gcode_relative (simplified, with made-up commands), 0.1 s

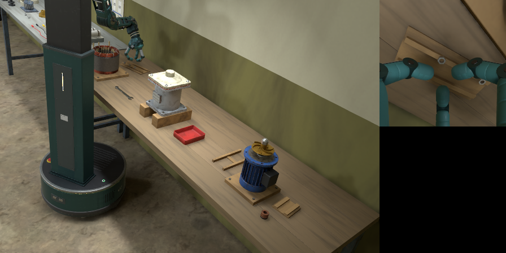R 450 -77 69, 0 0 -100, 26 97 0, 26, tips 0 -22 136, 19 11 136, -18 11 136. Base. Camera -1611 -1150 986, 82 25 -51, 37 -92 13

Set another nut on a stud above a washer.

G91 G1 X0.0 Y0.0 Z-4.2 A0.0 B0.0 C0.0 S26.6
